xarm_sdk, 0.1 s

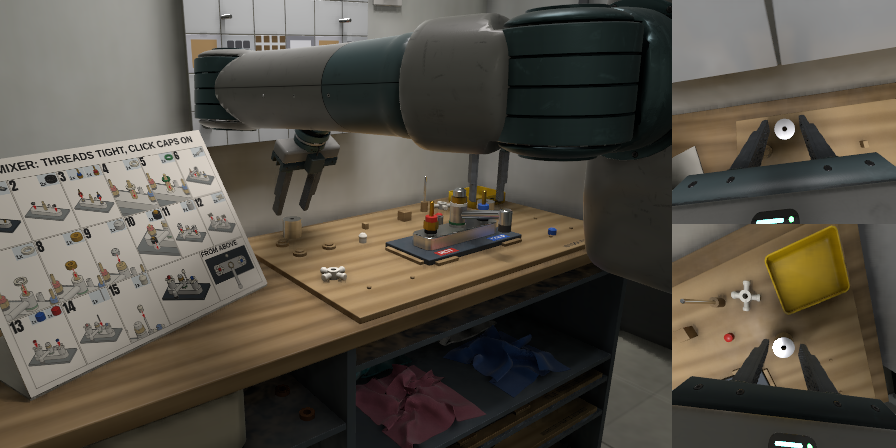R 704 -362 64, 0 -1 -100, -46 -89 0, 55. L 826 102 80, 47 2 -88, 5 -100 0, 55. Base. Camera -225 639 398, 81 -50 -29, -53 -85 0
right.set_servo_cartesian([703.8, -361.9, 64.0, 179.7, -0.2, -27.1])
right.set_gripper_position(368)
left.set_servo_cartesian([826.0, 101.7, 79.6, -180.0, -27.9, 3.0])
left.set_gripper_position(367)
base.move(0.0, 0.0, 0.0)

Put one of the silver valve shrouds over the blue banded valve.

right.set_servo_cartesian([702.4, -361.1, 41.5, 179.7, -0.2, -27.1])
left.set_servo_cartesian([825.9, 101.4, 79.8, -180.0, -27.9, 3.0])
